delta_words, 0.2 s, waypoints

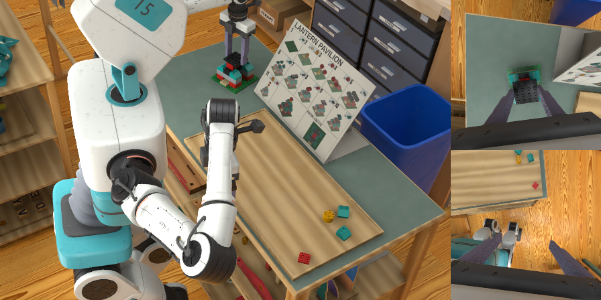R 18 1083 938, 0 100 0, 25 0 -97, 128. L 76 1301 1789, 1 100 0, 72 -1 -69, 63. Base. Camera 2146, 2 70 71, 100 -3 0

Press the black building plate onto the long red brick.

R right 1 away 2 tipaway 0 L down 16 tipaway 0 close 10 B500500500
